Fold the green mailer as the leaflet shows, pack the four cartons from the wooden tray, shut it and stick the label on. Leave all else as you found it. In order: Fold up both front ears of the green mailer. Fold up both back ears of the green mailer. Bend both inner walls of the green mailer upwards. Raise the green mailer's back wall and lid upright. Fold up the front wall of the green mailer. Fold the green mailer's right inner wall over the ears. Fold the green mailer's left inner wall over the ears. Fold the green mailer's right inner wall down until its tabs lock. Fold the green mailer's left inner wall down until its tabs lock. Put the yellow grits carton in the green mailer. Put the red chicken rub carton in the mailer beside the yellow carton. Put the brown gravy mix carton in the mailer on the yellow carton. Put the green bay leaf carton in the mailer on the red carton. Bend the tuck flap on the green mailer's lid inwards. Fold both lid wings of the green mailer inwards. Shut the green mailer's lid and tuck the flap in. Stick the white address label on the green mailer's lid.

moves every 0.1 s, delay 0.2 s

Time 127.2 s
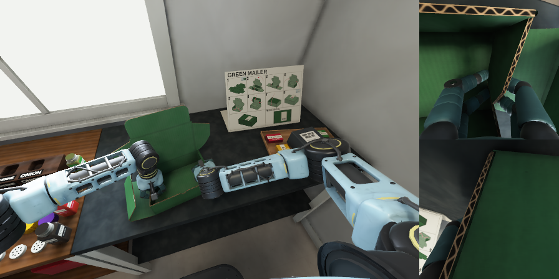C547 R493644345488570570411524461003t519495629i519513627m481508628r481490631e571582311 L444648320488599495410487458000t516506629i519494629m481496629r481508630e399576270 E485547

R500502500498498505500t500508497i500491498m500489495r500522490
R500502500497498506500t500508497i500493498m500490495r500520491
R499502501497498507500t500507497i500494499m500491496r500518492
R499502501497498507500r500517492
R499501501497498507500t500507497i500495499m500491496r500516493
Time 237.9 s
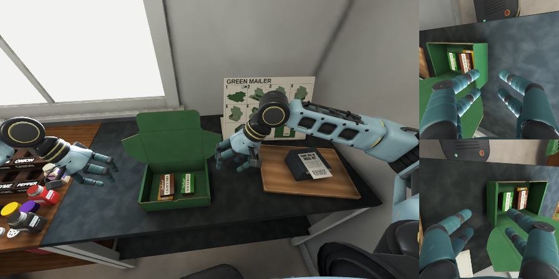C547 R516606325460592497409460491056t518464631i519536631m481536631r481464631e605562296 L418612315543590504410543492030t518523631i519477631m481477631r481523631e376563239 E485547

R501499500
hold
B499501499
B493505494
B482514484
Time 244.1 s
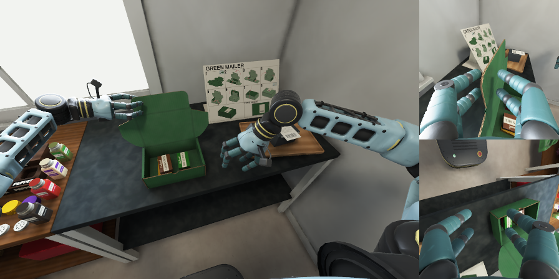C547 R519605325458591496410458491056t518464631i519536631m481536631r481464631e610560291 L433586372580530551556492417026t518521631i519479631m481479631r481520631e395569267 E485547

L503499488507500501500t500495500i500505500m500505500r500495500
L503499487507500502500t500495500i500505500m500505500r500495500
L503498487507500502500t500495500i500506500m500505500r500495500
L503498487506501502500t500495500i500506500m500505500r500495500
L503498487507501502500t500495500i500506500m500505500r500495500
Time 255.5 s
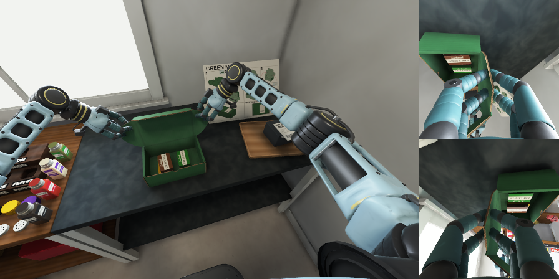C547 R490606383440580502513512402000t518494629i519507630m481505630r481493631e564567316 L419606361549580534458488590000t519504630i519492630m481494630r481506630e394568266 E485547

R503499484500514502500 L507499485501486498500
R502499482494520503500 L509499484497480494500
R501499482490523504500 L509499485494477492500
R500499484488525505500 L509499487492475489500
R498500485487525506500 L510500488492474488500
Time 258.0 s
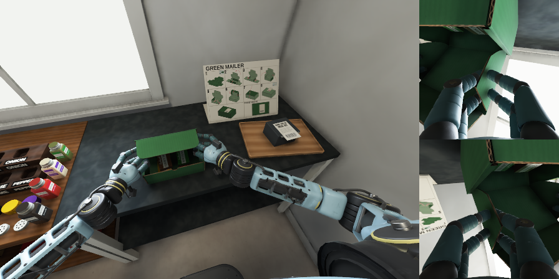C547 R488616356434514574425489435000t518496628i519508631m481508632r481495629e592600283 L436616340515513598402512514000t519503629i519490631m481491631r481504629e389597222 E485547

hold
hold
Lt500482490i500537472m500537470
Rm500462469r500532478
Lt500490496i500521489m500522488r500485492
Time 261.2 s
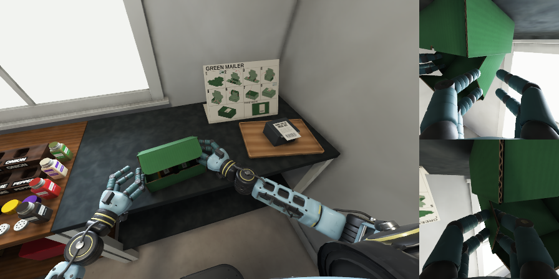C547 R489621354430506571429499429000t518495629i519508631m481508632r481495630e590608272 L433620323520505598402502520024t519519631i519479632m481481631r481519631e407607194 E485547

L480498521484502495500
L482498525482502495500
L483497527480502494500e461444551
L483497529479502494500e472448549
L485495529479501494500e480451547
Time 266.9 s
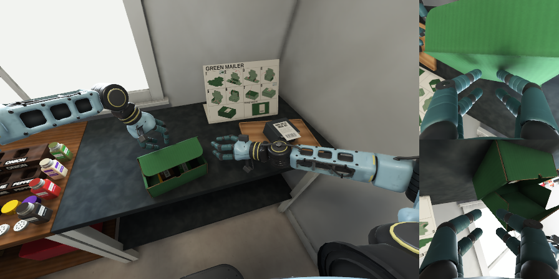C547 R507616352416535541448472419022t518481631i519519631m481519631r481481631e611570286 L454608349534593516416537460023t518519631i519480631m481481631r481519631e401540274 E485547

R492478490467492486500e485462525 L502505495t501502501
R488474482465496482500 L502505494
R486471476464500480500 L502505494
R484471473465501479500 L502505494
R478478469471502479500 L501504495
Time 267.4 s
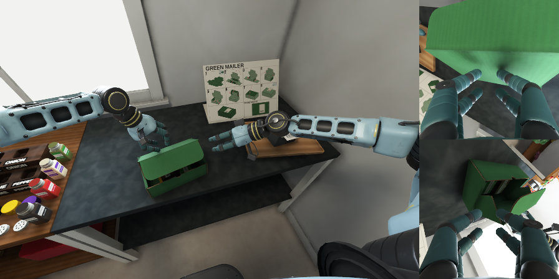C547 R504609348419558512451447431022t518481631i519519631m481519631r481481631e606555295 L454609348534593516416537460023t518520631i519480631m481481631r481519631e400541273 E485547

R470487466479502480500 L501503495
R461501461490503481500
R454511459499504483500
R450518457504504484500e441461524
R450520457506504485500e430459521
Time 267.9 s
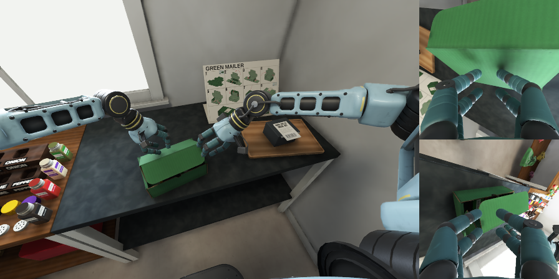C547 R494605335439579493433444451022t518481631i519519631m481519631r481481631e595542304 L455611346534593516416537460023t519519631i519480631m481481631r481519631e399541273 E485547

R463515467505503489500
R479509480
hold
Lt500501500
Rr500500501
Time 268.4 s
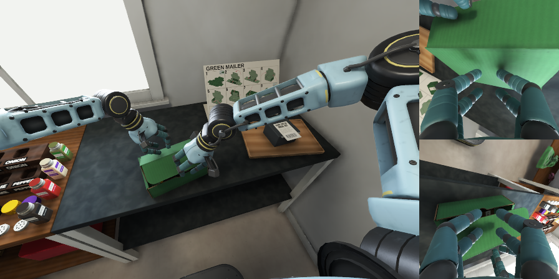C547 R480611323452588500423459451022t518481631i519519631m481519631r481481631e574528312 L455611346534593516416538460023t519519631i519480631m481481631r481519631e400541273 E485547

L501500499
R500503499 L501500497500498500500
R499511500501497500500 L501499491500496500500
R498518503503496501500 L501498488500496500500
R497522506507497503500 L501498489500497500500t501500500
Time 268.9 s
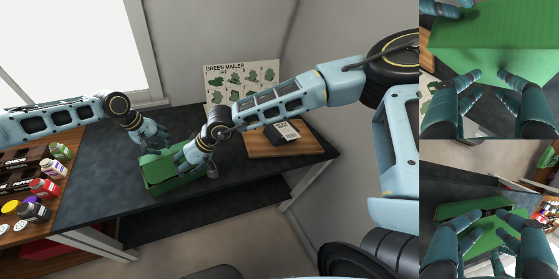C547 R479612323452588500423459451022t518481631i519519631m481519631r481481631e573528312 L455611346534593516417537459023t518520631i519480631m481481631r481519631e400541273 E485547

R495522509511499505500e493512506
R493521512514500507500r500499500e497516506
R493520512515500508500e503527507 L501502497
R494520509515499509500r500498500e512540506 L503507495
R496520504513499507500r500497501e516548505 L504512492
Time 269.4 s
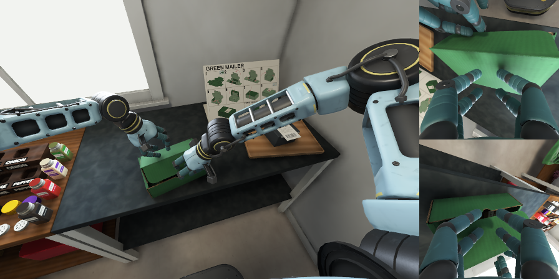C547 R478620327448585509427461444022t518481631i519519631m481519631r481483631e571532314 L455610344533593518418537457023t519519631i519480631m481481631r481519631e398539271 E485547

R500521499509500505500r500497501e518549502 L506517489
R502518496e514538500 L506517489t499500501
R503512496e508523499 L504513491
Re505511499
hold
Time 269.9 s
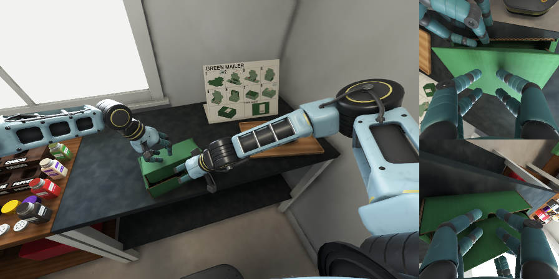C547 R477628328442579520430463439022t518481631i519519631m481519631r481481631e576548315 L457615341533593518418537456022t518519631i519480631m481481631r481519631e397541271 E485547

L501502498
Lt501502500
R500499499
R504497493499500500500e506503498 L502505498
R509495487498499499500e512506496 L502510498500499500500t501503501
R518491490494498498500r500499500e520500492 L503513497e502506503
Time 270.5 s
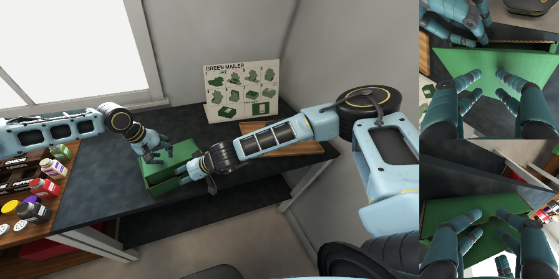C547 R477629327441578520430463439022t518481631i519519631m481519631r481481631e577551315 L457616340533593518418537457021t518518631i519480631m481481631r481519631e397541271 E485547

R526488498489498498500e525493489 L502513497e503503503
R532487506484498498500r500501500e526488487 L502512497
R534486511481498498500 L502511497
R534485513480497498500 L502510497t500502500
R532484513481497498500 L501511497
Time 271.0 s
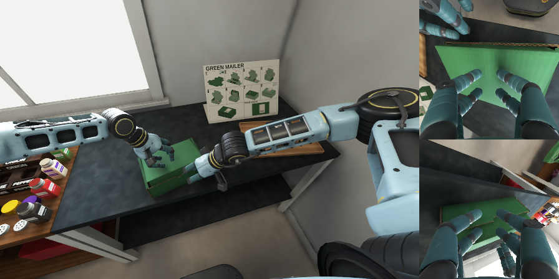C547 R486625326443582509430458442022t518481631i519519631m481519631r481480631e585550312 L458621339533593518418537456023t519519631i519480631m481481631r481519631e398542272 E485547

R523487509486497499500 L501512497
R513492504 L501513497
R505496501 L501513497
L501510497
R500499499499500500500 L500499498
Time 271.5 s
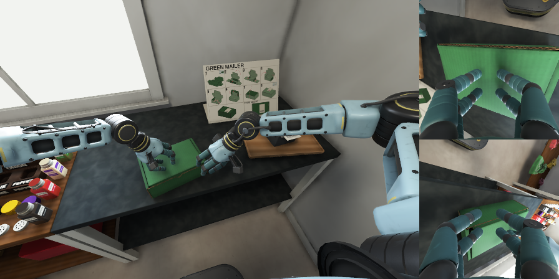C547 R496621330445583491431449450022t518481631i519519631m481519631r481481631e592549307 L458625338533593517418537456023t519520631i519480631m481481631r481519631e398544272 E485547

L500486498t500501501
L500476499
L500472499t500499500
L500478499
hold
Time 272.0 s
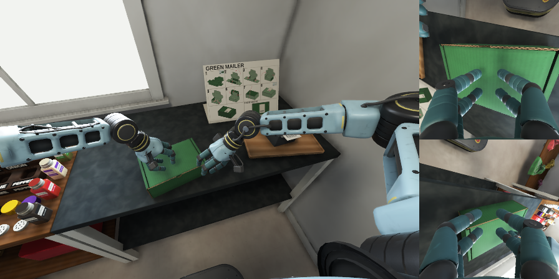C547 R496621330445583490431448450022t518481631i519519631m481519631r481481631e593549307 L458623338533593518418537456024t519521632i519480631m481481631r481519631e398543271 E485547

hold
hold
hold
hold
hold
hold
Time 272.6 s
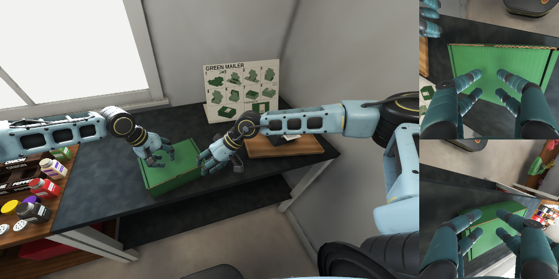C547 R496621330445583490431448450022t518481631i519519631m481519631r481481631e593549307 L458618338533593518418537456023t519520631i519480631m481481631r481519631e397541271 E485547

hold
L499500499
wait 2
R523500507510493495500t500499500i500501500m500501500r500499500
R546500516519486490500
R564499523526481486500
R571499525528479484500 L501499499
R573499526529479483500
R574500526530478483500e531501465
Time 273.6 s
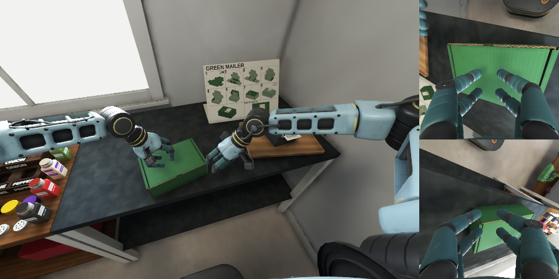C547 R507621334452588498434462435024t518480631i519520631m481520631r481480631e599548303 L458619338533593518418537456023t519520631i519480631m481481631r481519631e397541270 E485547

R574500526530478482500 Le502497501
R574500526530478482500
R574500526530478482500
R574500525530478482500
R575500526530478482500
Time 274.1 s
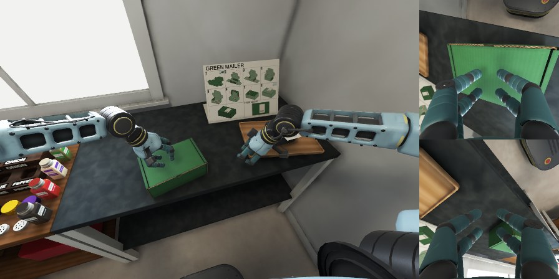C547 R536621346469592523454507411024t518480631i519520631m481520631r481480631e612549288 L458619338533593518418537456023t519520631i519480631m481481631r481519631e397541271 E485547

R574501525530479483500
R573504525530479483500
R572507524529480483500
R571510524529480483500
R569511523527481485500
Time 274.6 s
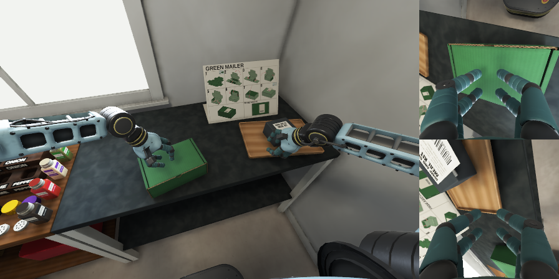C547 R565622358477582552488550414024t518480631i519520631m481520631r481480631e621556269 L458619339533593518418537456023t519520631i519480631m481481631r481519631e397541271 E485547

R562515520522485488500
R553517517515490491500
R537514512
R521507507504499497500
R509502502
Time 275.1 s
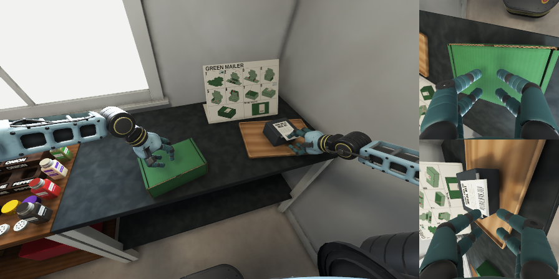C547 R590627367475566571517575436024t518480631i519520631m481520631r481480631e622557262 L458619339533593518418537456023t519520631i519480631m481481631r481519631e397541271 E485547

hold
hold
hold
R497502505
R493505512
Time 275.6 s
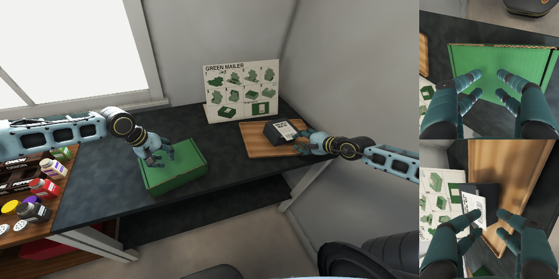C547 R596629369476565573520576439024t518480631i519520631m481520631r481480631e622557263 L458619339533593518418537456023t519520631i519480631m481481631r481519631e397541271 E485547

R491507516
R490507518
R491504517
R493502516
R495500511
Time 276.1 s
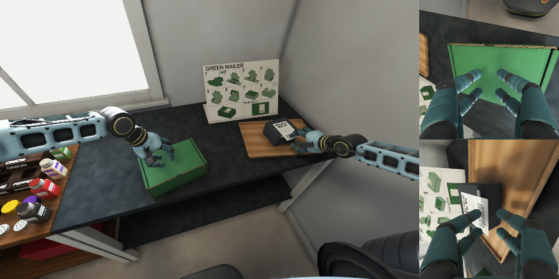C547 R594631374476565572520576439024t518480631i519520631m481520631r481480631e621556269 L458619339533593518418537456023t519520631i519480631m481481631r481519631e397541271 E485547

hold
hold
hold
hold
hold
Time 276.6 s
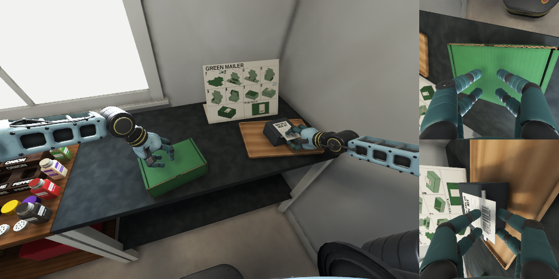C547 R592632378476565573520576439024t518480631i519520631m481520631r481480631e619556274 L458619339533593518418537456023t519520631i519480631m481481631r481519631e397541271 E485547

hold
R498499499
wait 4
Rt500505500i500496500m500495500r500506500
hold
Rt500505500i500496500m500495500r500506500
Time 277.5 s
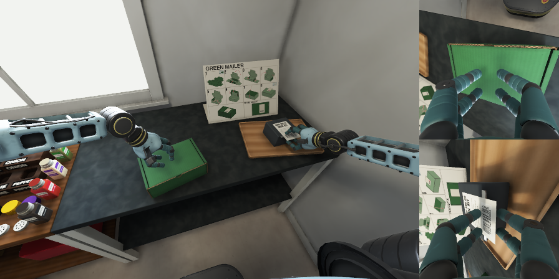C547 R592632378476565573520576439024t518480631i519520631m481520631r481480631e619556274 L458619339533593518418537456023t519520631i519480631m481481631r481519631e397541271 E485547

Rt500505500i500496500m500495500r500506500
Rt500505500i500496500m500495500r500506500
Rt500505500i500496500m500495500r500506500
Rt500505500i500496500m500495500r500501499
Rt501500500i500496500m500495500r500500499
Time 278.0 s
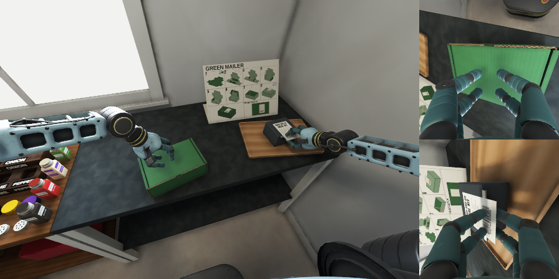C547 R592632378476565573520576439009t518488631i519514631m481513631r481488632e619556274 L458619339533593518418537456023t519520631i519480631m481481631r481519631e397541271 E485547

Ri500496500m500494500
Ri500496500m500494499
Ri500495500
Rm500499499
Rt500506498i500493497m500492497r500509497
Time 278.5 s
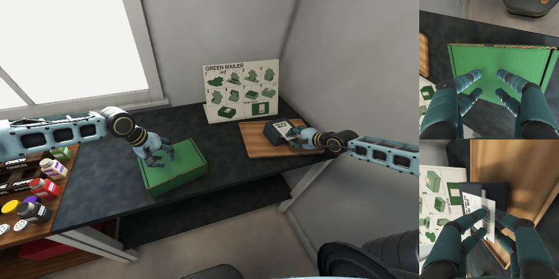C547 R592632378476564573520576439004t519488631i519508631m481507632r481488631e619556274 L458619339533593518418537456023t519520631i519480631m481481631r481519631e397541271 E485547

Rt500516492i500480488m500478487r500523488
Rt500524487i500470478m500467477r500534478
Rt500524485i500469476m500468475r500535475
Rt500523486i500471478m500469476r500534476
hold
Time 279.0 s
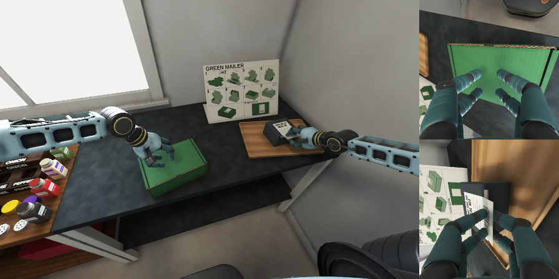C547 R592631379476564573520577439000t519491630i519503629m481503630r481491630e619556274 L458619339533593518418537456023t519520631i519480631m481481631r481519631e397541271 E485547

Rt499522487r500533477
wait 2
R500495498
R500487498
R499481500
R499477501
